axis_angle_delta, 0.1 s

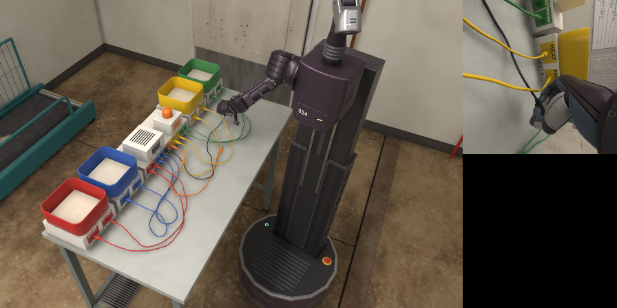R -88 -503 48, -55 -18 -82, 34 -94 -1, 4, tips 15 26 90, 15 47 92, 5 37 54, -8 34 49, -18 33 45. Base. Camera 1134 376 1262, -59 -40 -70, -59 80 4

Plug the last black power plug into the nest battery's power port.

position: 4.9 0.2 4.0; rotation: 0.20 -0.01 0.98 9.6; gripper: 0.0; thumb: 0.1 0.7 -0.4; index: 0.3 -1.1 -0.7; middle: 0.0 0.1 -0.2; ring: 0.0 0.0 -0.1; little: 0.0 0.0 -0.1
base: 0.0 0.0 0.0
